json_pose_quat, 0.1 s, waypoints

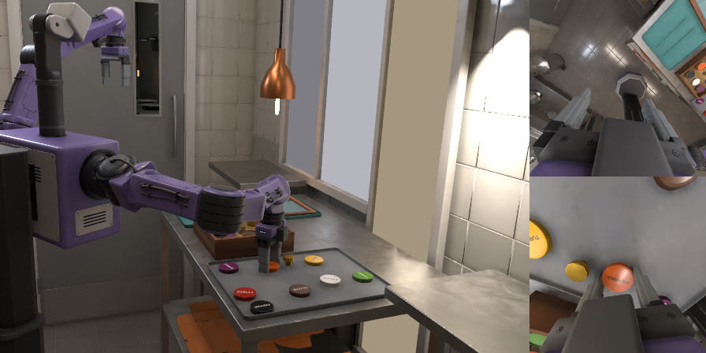R 403 -448 18, 1 0 -100, -99 -11 -1, 55. L 499 309 472, 0 0 -100, 0 -100 0, 94. Base. Camera -670 -1158 561, 80 55 -22, 57 -82 4
{"right": {"position": [0.403, -0.448, 0.018], "rotation": [0.003, -0.747, 0.665, -0.001], "gripper": 0.055}, "left": {"position": [0.499, 0.309, 0.472], "rotation": [0.000, -1.000, 0.000, 0.000], "gripper": 0.094}, "base": [0.000, 0.000, 0.000]}

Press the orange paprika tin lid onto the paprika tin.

{"right": {"position": [0.403, -0.447, 0.018], "rotation": [0.000, -0.746, 0.666, 0.002], "gripper": 0.045}, "base": [0.000, 0.000, -0.001]}
